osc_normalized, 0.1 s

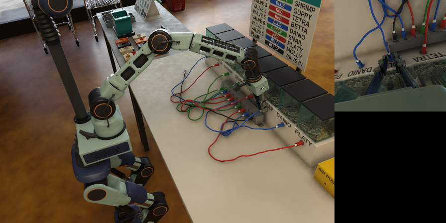R 711 -171 113, 32 0 -95, -3 100 -1, 22. Base. Camera 61 -988 929, 19 75 -63, 94 -32 -10

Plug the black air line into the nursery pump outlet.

[-0.052, 0.123, 0.074, 0.003, 0.004, 0.039, 0.57, 0.000, 0.000, 0.000]
